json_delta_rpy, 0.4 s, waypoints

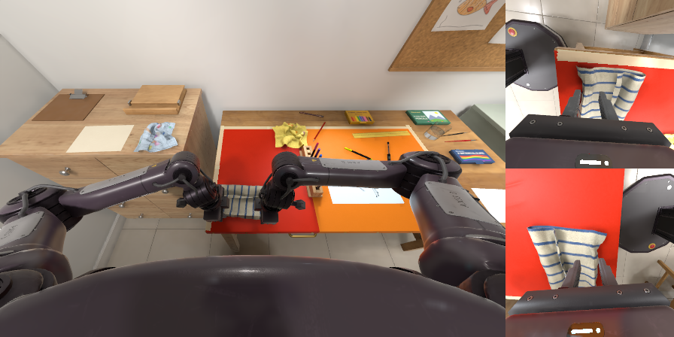R 339 -37 804, 13 14 -98, -99 0 -13, 34. L 347 109 803, 13 -14 -98, 99 1 13, 34. Base. Head 0 56. Camera 126 0 1408, 56 0 -83, 0 -100 0

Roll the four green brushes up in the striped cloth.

{"right": {"position": {"x": -4.6, "y": -0.3, "z": -1.9}, "rotation": {"roll": 0.0, "pitch": 5.0, "yaw": 0.4}}, "left": {"position": {"x": -5.1, "y": -0.5, "z": -1.5}, "rotation": {"roll": 0.0, "pitch": 5.4, "yaw": -0.2}}, "base": {"forward": 0.0, "left": -0.1, "turn_left": 0.0}, "head": {"pan": -0.1, "tilt": 0.0}}
